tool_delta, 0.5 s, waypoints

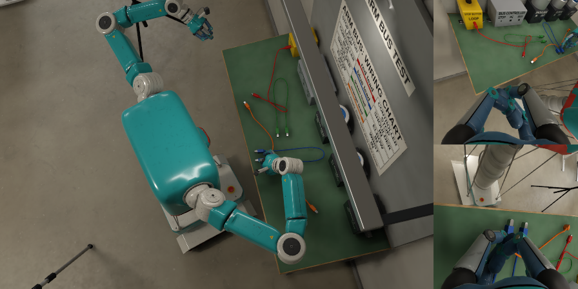R -7 1547 492, -49 80 35, 43 -12 89, 16, tips 0 9 111, -17 0 75, 0 38 125, 12 0 96. L -191 1392 1007, 65 68 -34, 35 -67 -65, 22, tips 0 -6 112, -17 0 76, 0 -41 123, 12 0 97. Base. Camera 1577, -12 93 35, 99 12 0

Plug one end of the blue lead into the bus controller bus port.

R491495519500501500485t500514482i500500504m500500500r502500501 L500500500500500500485t500488486i500500504m500499500r502500500 B500500500
